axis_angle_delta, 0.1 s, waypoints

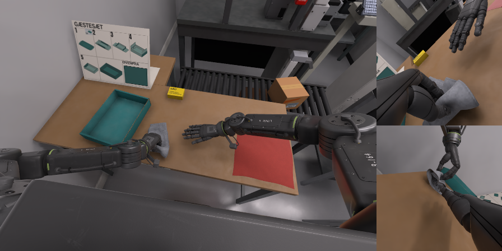R 437 -4 815, -2 24 -97, -6 97 24, 25, tips 47 87 63, 22 121 81, 3 129 86, -15 122 81, -34 104 70. L 369 181 843, 7 -3 -100, -98 17 -7, 8, tips 13 -26 106, 18 -47 106, 3 -47 106, -11 -45 102, -23 -40 92. Base. Head 8 59. Camera 121 11 1472, 51 7 -86, 14 -99 0

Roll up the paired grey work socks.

right position: 0.1 -0.1 0.0; rotation: -0.48 -0.42 -0.77 0.7; gripper: 2.4; thumb: 0.1 -0.1 0.0; index: 0.0 0.0 0.0; middle: 0.0 -0.1 0.1; ring: 0.0 0.0 0.0; little: 0.0 0.0 -0.1
left position: 0.3 0.1 0.9; rotation: 0.16 0.94 0.30 11.7; gripper: 0.0; thumb: -0.1 -0.7 -0.2; index: 0.0 0.5 -0.2; middle: 0.1 0.2 -0.1; ring: 0.0 0.2 -0.1; little: 0.0 -0.1 0.0
base: 0.0 0.0 0.0
